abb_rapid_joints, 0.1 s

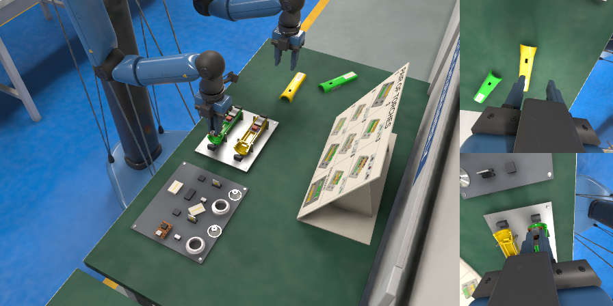R joints -14 0 110 0 -109 99, 418 -133 79, 1 -1 -100, -100 -9 -1, 13. L joints 1 5 108 0 -113 -86, 455 223 101, 0 0 -100, -100 -9 0, 46. Torso joints 717. Base. Camera 943 -801 940, -38 54 -75, 83 56 -2
T_ROB_R: MoveAbsJ [-14.0,-0.3,109.6,-0.4,-109.0,98.9], vmax, fine, tool0;
T_ROB_R: g_MoveTo 13.1;
T_ROB_L: MoveAbsJ [1.2,5.0,107.5,0.0,-112.6,-86.1], vmax, fine, tool0;
T_ROB_L: g_MoveTo 45.7;
Set_torso [717.2];
Set_base [0.0,0.0,0.0];

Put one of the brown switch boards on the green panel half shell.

T_ROB_R: MoveAbsJ [-17.2,-0.3,109.1,0.0,-108.5,102.4], vmax, fine, tool0;
T_ROB_R: g_MoveTo 8.4;
T_ROB_L: MoveAbsJ [1.2,5.0,107.5,0.0,-112.6,-86.0], vmax, fine, tool0;
Set_base [0.2,-0.1,0.0];
